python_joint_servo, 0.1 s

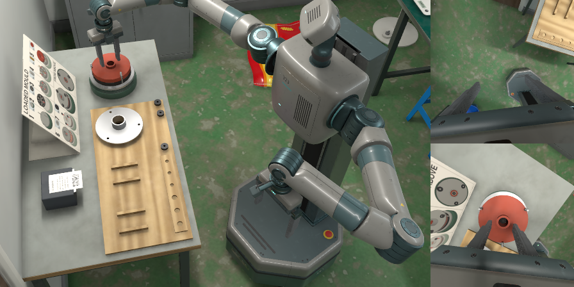R joints 72 87 -67 83 -92 95 -90, 461 -723 140, 0 0 -100, -100 7 0, 59. L joints 105 55 -78 122 -70 106 -110, 470 281 294, 0 0 -100, 0 -100 0, 128. Torso joints 681. Base. Camera 1098 757 1608, -39 -47 -79, -80 60 3
right.servo_j([1.255, 1.516, -1.162, 1.450, -1.600, 1.658, -1.574])
right.gripper.move(0.059)
left.servo_j([1.824, 0.967, -1.354, 2.127, -1.214, 1.848, -1.916])
left.gripper.move(0.128)
torso.move(0.681)
base.move(0.000, 0.000, 0.000)

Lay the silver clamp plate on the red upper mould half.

right.servo_j([1.289, 1.467, -1.126, 1.529, -1.607, 1.732, -1.625])
left.servo_j([1.824, 0.967, -1.354, 2.126, -1.215, 1.848, -1.917])
base.move(0.000, 0.000, -0.001)
